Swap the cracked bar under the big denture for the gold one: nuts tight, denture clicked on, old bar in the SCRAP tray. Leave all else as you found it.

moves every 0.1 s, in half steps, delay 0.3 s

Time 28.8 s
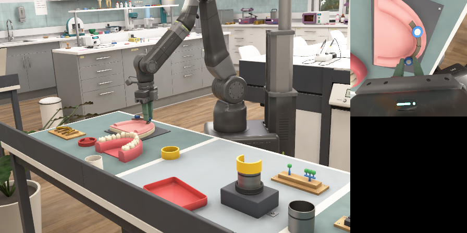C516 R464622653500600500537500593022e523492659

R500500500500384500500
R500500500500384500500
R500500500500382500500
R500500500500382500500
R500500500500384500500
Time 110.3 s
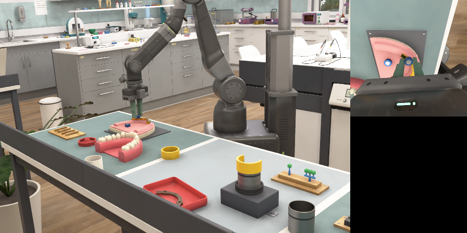C516 R451622667500600500575500566022e514495662

R501500502500618502500
R502500500500620502500
R502500500500616500500
R500500500500596500500
R500500500500574500500
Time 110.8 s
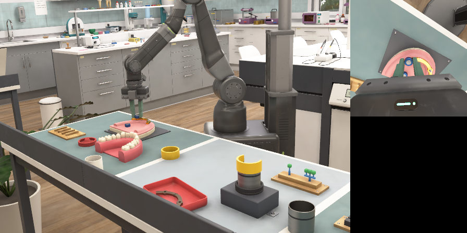C516 R451622667500600500593500463023e513495662

R500500500500542500500
hold
hold
R502498500500502502510
hold
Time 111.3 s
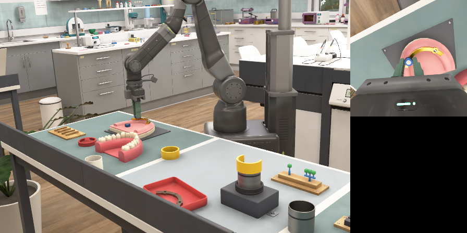C516 R451622667500600500540500408022e513495662

hold
hold
hold
R500500500
R500498500500494500500
